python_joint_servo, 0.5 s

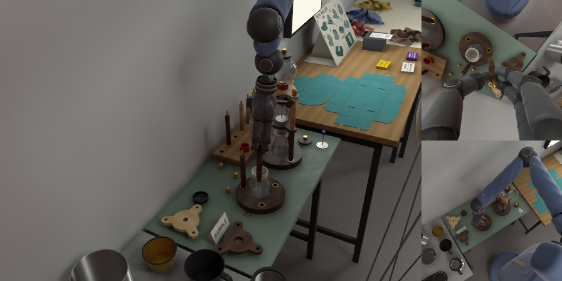R joints 90 15 -107 117 -71 -13 76, 574 78 245, 7 7 -99, -41 91 4, 5, tips 0 -15 176, 15 14 178, -15 11 178. Torso joints 931. Base. Camera 163 998 946, 44 -70 -56, -87 -50 -7
arm.servo_j([1.562, 0.267, -1.874, 2.048, -1.243, -0.234, 1.330])
arm.gripper.move(0.005)
arm.move_thumb(0.000, -0.015, 0.176)
arm.move_index(0.015, 0.014, 0.178)
arm.move_middle(-0.015, 0.011, 0.178)
torso.move(0.931)
base.move(0.000, 0.000, 0.000)

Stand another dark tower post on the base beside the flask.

arm.servo_j([1.446, 0.214, -1.948, 1.957, -1.175, -0.345, 1.291])
arm.gripper.move(0.000)
arm.move_thumb(0.000, -0.008, 0.173)
arm.move_index(0.015, 0.007, 0.176)
arm.move_middle(-0.015, 0.006, 0.176)
